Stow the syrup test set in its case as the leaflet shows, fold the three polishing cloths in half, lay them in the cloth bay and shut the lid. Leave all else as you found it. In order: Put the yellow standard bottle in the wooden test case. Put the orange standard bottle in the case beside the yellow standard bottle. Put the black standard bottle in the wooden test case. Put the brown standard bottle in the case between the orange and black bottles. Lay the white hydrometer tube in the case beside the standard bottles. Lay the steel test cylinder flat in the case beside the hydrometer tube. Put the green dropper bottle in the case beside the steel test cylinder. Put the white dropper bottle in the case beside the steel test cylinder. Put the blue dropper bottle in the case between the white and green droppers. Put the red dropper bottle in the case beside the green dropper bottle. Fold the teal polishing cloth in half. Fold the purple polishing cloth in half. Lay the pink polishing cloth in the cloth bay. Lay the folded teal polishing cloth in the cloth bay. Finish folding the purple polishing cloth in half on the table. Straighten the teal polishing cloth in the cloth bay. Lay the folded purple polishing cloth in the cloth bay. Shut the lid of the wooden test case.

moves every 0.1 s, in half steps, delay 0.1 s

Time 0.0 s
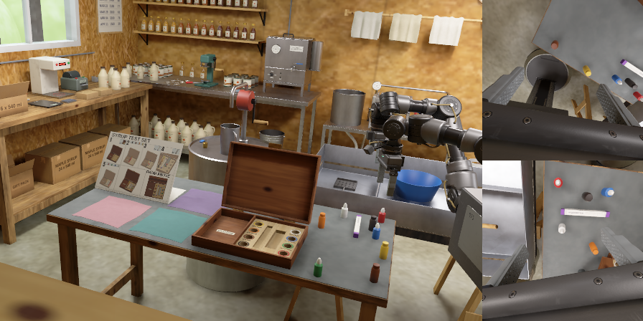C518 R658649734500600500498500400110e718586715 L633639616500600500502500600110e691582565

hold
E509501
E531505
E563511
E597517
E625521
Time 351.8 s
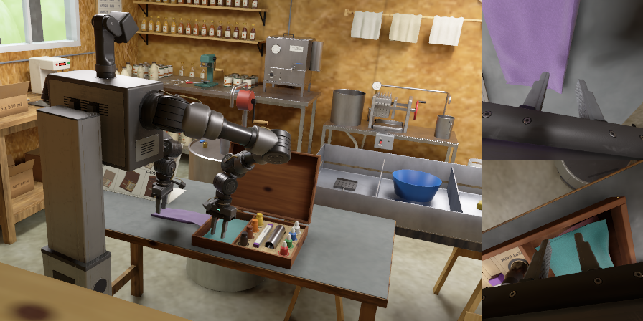C518 R490713653491599493413496550036e538610628 L424716711491599507465503406041e389616737

R504518502
R500520500
R499522498e494510509
R497524499
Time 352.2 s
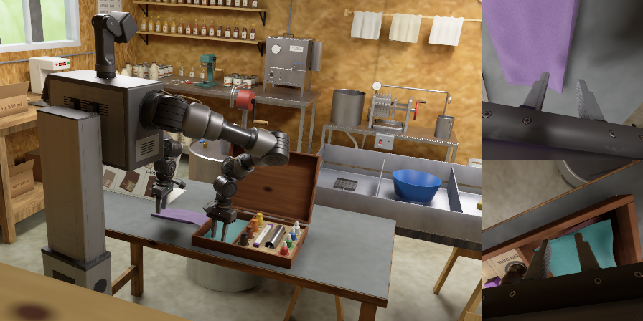C518 R490717653492599492413497550036e537612629 L424717711491599507465503406041e389616737

R497524499
R498520497
R499516498
R499512498
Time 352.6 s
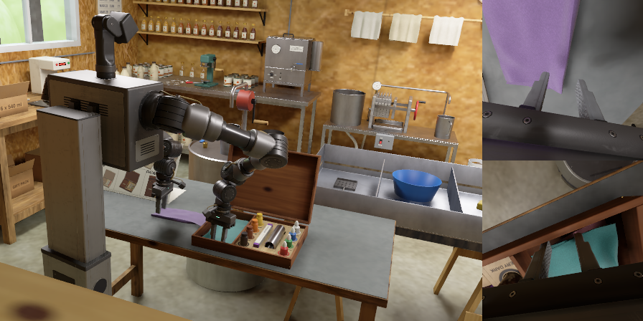C518 R490721653492599492413497550036e536614630 L424716711491599507465503406041e389617737

R499510498
R500508500
R498506501
hold
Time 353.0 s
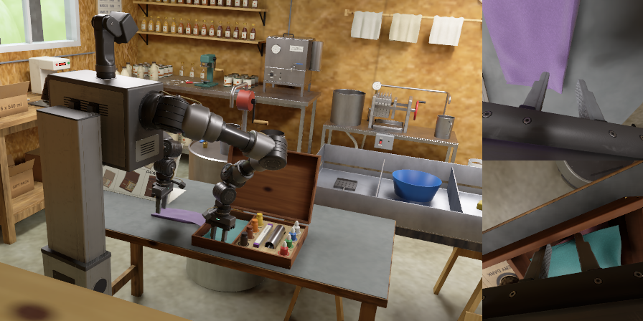C518 R490723653492599492413497550036e535616629 L424716711491599507465503406041e389616737

hold
L500500500
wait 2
R497504499500496500505
R496504500500494500508
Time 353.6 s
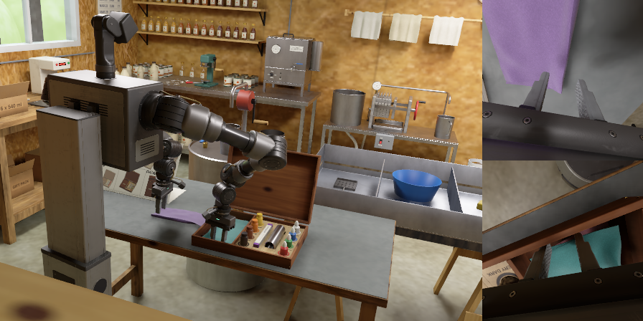C518 R490723653493599492413497550036e535616630 L424716711491599507465503406041e389617737

R496504500500494500500
R496504500500496500505
R496504500498496501500
R496504500498496501500
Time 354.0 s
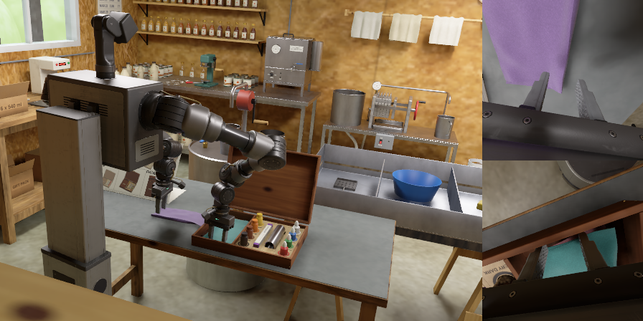C518 R489723653493599492411498546048e535616630 L424716711491599507465503406041e388617737

hold
R497504499500498500500
hold
hold
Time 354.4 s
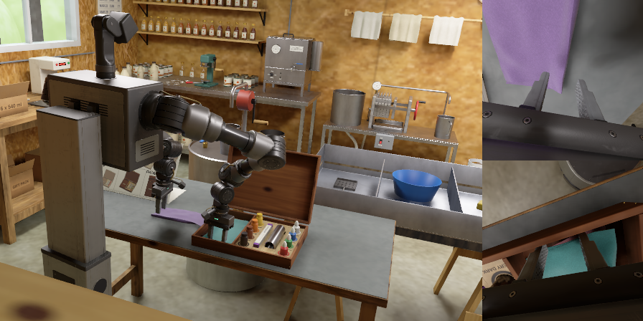C518 R489723653494599492411498545048e534616631 L424716711491599507465503406041e389617737

R498504501
hold
R499504503
R500502504
R500500504
R499498503
R498494501
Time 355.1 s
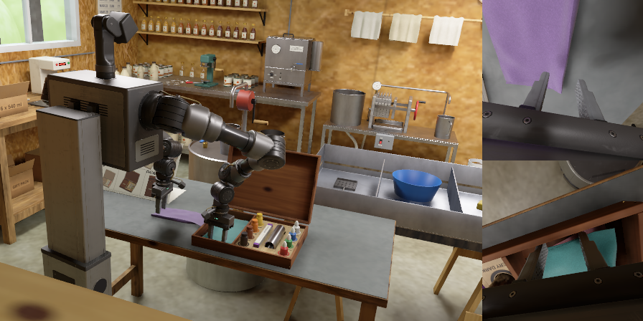C518 R489723653494599491411498545048e534616632 L424716711491599507465503406041e389617737

R500490500500502500492
R502490499500510500500
R505494497501516502493
R505500497501514502500
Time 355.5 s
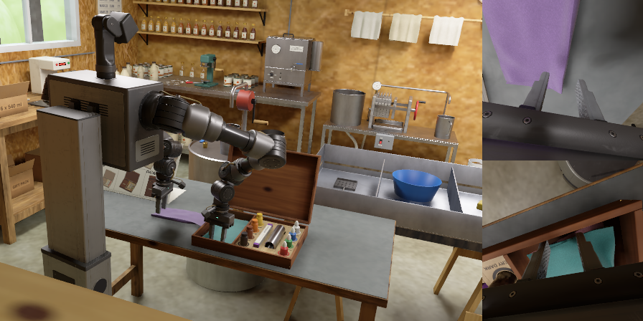C518 R489721654493599492412498547040e535615631 L424716711491599507465503406041e389617737

R504502495
R503506498
R502508499
R500510500
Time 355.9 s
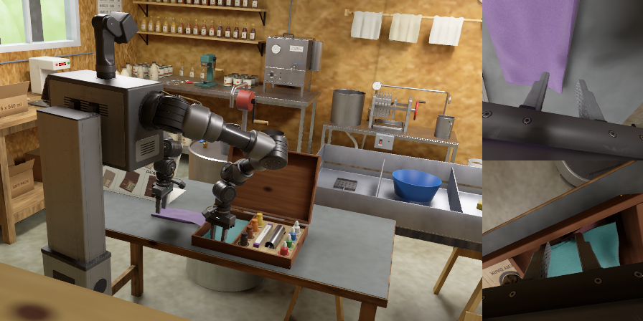C518 R490721653492599493415497552038e535615629 L424716711491599507465503406041e389617737

R498508501
hold
R500504500
hold
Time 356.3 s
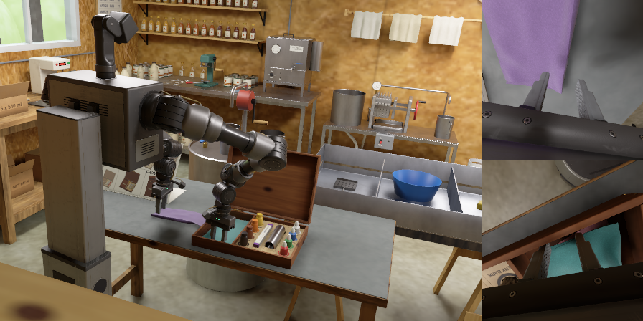C518 R490723653492599493415497552038e535616629 L424716711491599507465503406041e388616737

hold
R497504499500498500503
R496504500500496500507
R494504502500494500500
R494504502498494501509
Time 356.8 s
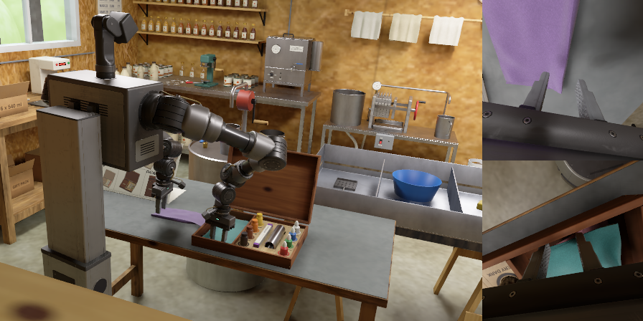C518 R489723653493599493414497551044e535616629 L424716711491599507465503406041e389617737

R496504500498494501500
R497504499
R497504499500496500500
hold
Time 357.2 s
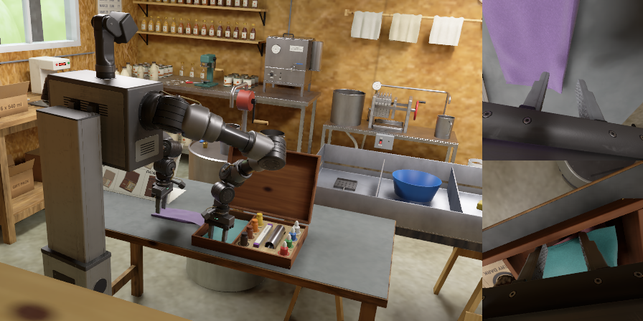C518 R489723653493599492412498548049e534616631 L424716711491599507465503406041e389617737

hold
hold
R496504500500498500504
R494504499500496500507
R493504500
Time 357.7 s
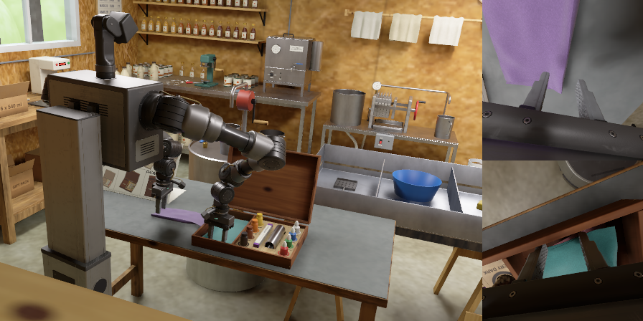C518 R489723653494599492412498547049e534617631 L424716711491599507465503406041e389617737

R494504499498496501506
R494502502498496501500
R494502502500496500505
R494502502500496500500
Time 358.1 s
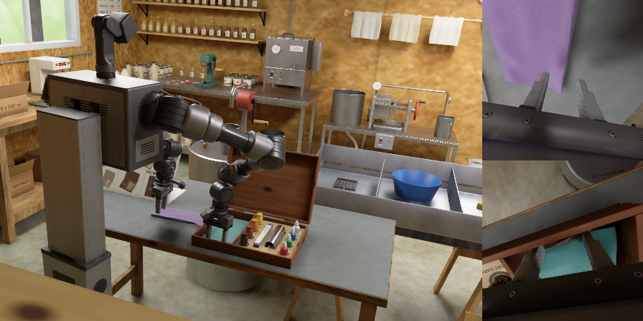C518 R488723653494599491411498545059e534617632 L424716711491599507465503406041e388617737

R493502500500496500504
hold
R496502500500498500500
R496502500
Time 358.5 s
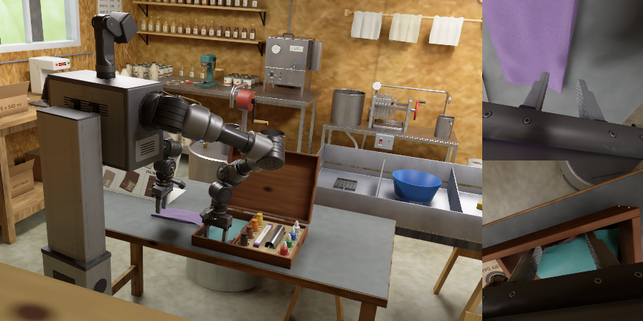C518 R487723654494599491410498543067e533617633 L424716711491599507465503406041e388617737

hold
hold
hold
R502502499
R503502498e499496506
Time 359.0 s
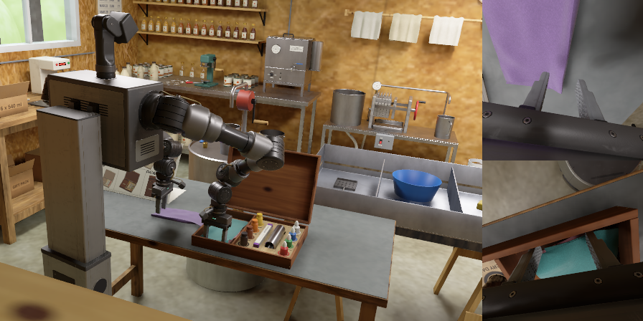C518 R486723654494599492409498542067e533617633 L424716711491599507465503406041e388617737

R505502497
R510502496
R511498495
R512494497
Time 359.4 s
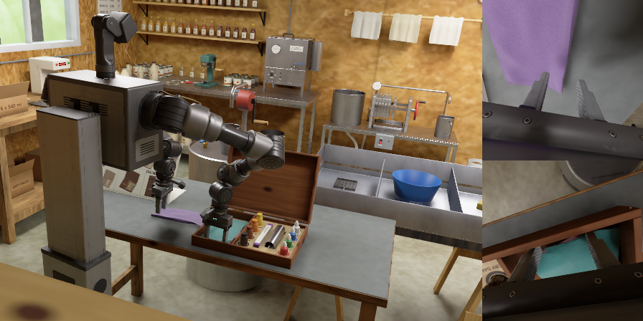C518 R488723653494599492409498542067e534616633 L424716711491599507465503406041e388616737

R507486500
R504476502
R502468503
R502466503
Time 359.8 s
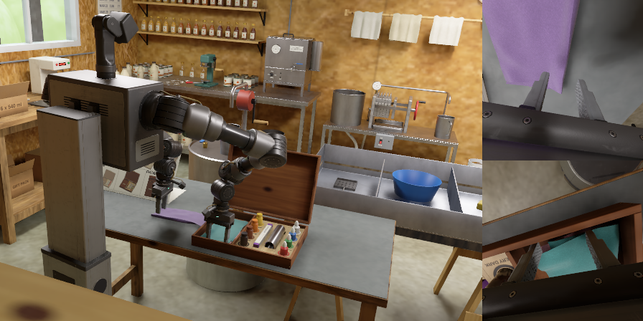C518 R489720653494599491409498542067e535614632 L424716711491599507465503406041e389616737

R502466503
R501466502
R502472503
R501480502
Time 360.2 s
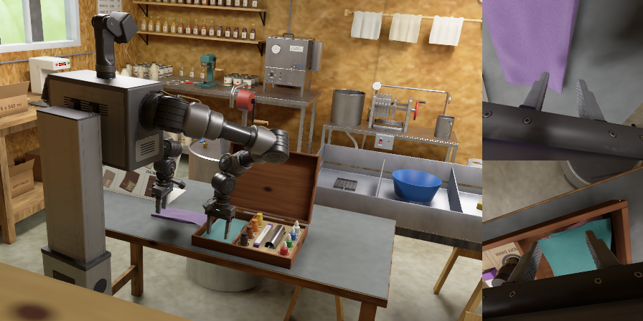C518 R489713654494599492409498542067e536610632 L424716711491599507465503406041e389616737

hold
hold
hold
R496508500499500498494
R492516503499502498500
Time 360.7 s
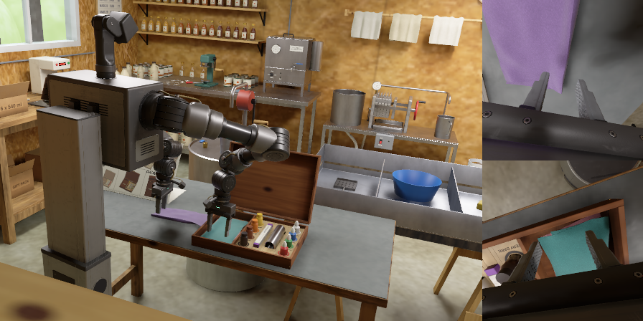C518 R490711654494599491409498542067e537609632 L424716711491599507465503406041e389616737

R489524505499504498492
R489528505
R487532506499504498492e486522516
R489530505499504498500e486520516
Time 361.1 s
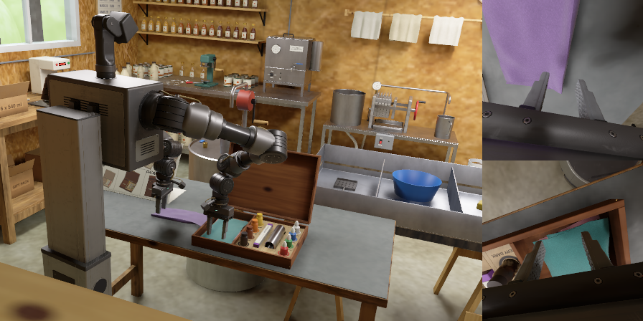C518 R488715655495599491410499544056e535612634 L424716711491599507465503406041e389616737

R490526504500504500496e489516512
R494522502
R497516499
R500514500
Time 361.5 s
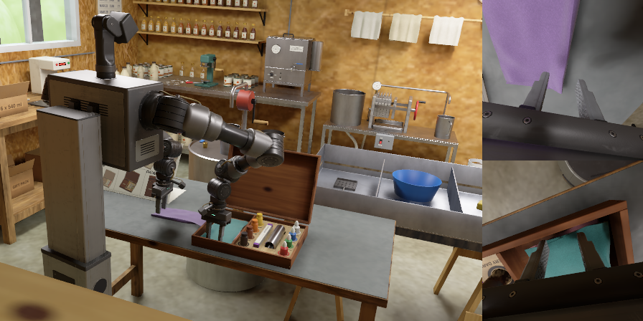C518 R486721656495599490411500546044e533616636 L424717711491599507465503406041e389617737

R500510500
R500508500
R502504499
R506502498
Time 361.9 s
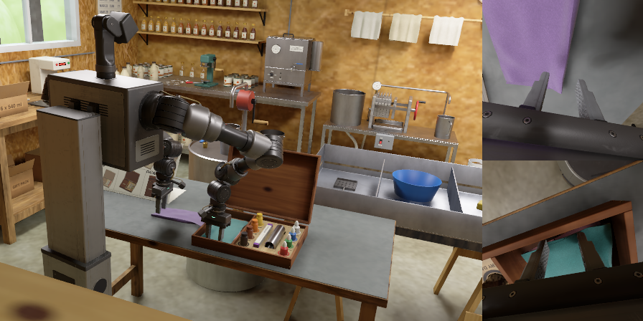C518 R486723656495599491411500546044e532617636 L424716711491599507465503406041e389617737

R511502498
R514502496
R512500497
R510498496
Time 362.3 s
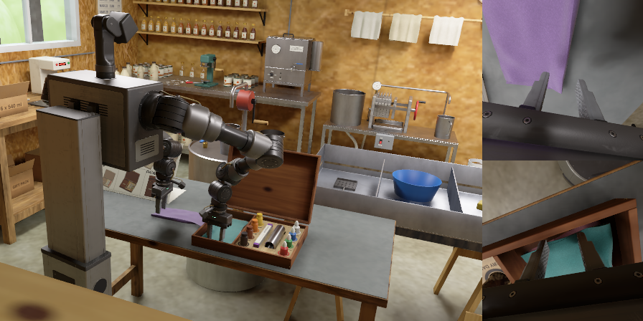C518 R487723655495599491411500546044e533616635 L424717711491599507465503406041e388617737

R508492497
R503486498500502500496
R502486496501504502500
R503490493502506503497
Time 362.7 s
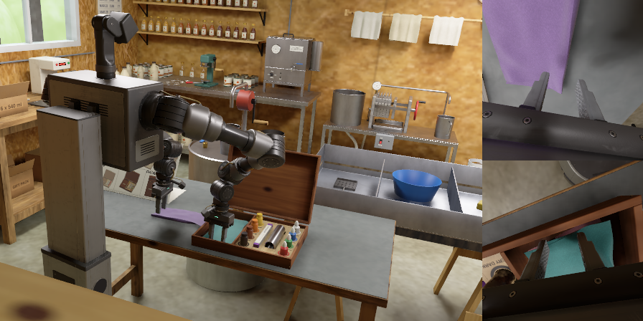C518 R489721655495599491411500547040e534615634 L424717711491599507465503406041e388617737

R506496491502508503500
R505498492502506503500
R501500494502504503500
hold
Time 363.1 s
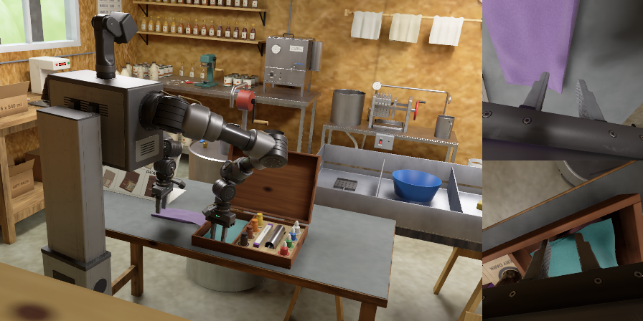C518 R490720653492599492414497550037e536614630 L424716711491599507465503406041e389617737

hold
hold
R499504498
R498508497
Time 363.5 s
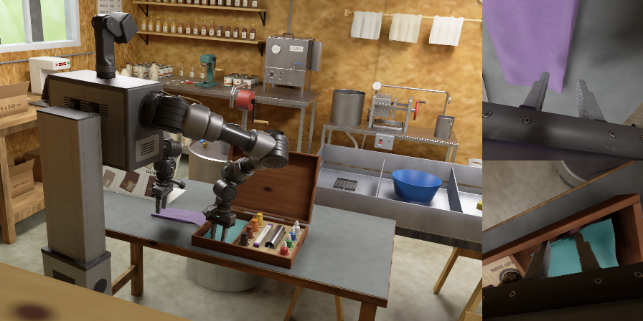C518 R490720653491599493414496551037e536614629 L424716711491599507465503406041e389617737

R498510497
R499510498
R500512500
R500512500
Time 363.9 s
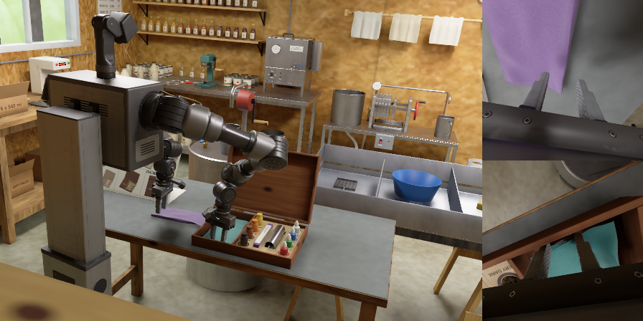C518 R490722653491599493414496551037e536615628 L424716711491599507465503406041e389617737

hold
hold
hold
R498506501500498500504
R497506502500496500508
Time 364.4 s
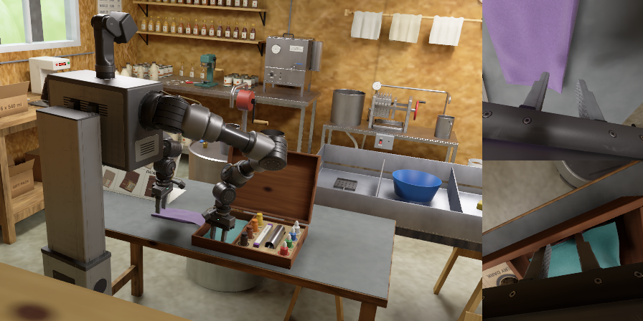C518 R490723653492599493414496551037e535616628 L424716711491599507465503406041e389617737

R494506502500494500500
R494506502498494501508
R496506500
R497506499498496501500
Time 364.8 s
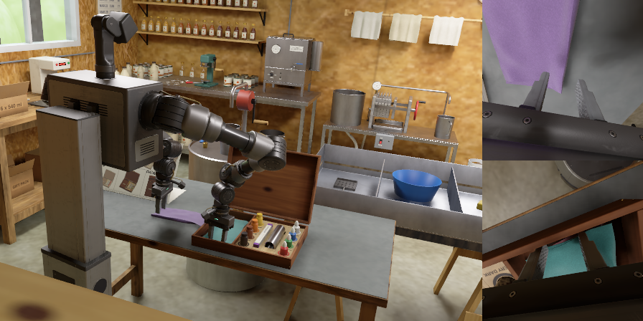C518 R489723653493599493412497548048e535616630 L424716711491599507465503406041e389617737

hold
R497504499501498502500
hold
hold
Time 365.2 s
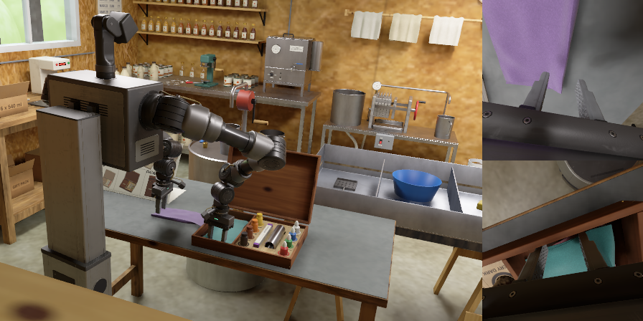C518 R489723653493599492412498547048e534616631 L424716711491599507465503406041e389617737

R499504503
R499504506
R500504507
R501504509
